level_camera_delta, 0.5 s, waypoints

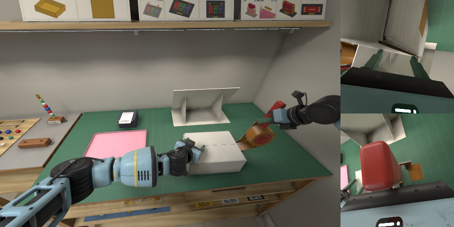R 422 381 418, -17 78 60, 98 18 5, 22. L 124 509 397, 49 45 75, -84 1 54, 75. Base. Camera 628, 0 62 78, 100 0 0

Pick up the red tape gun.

R495462500500502506478 L499507499497499500500 B500500500
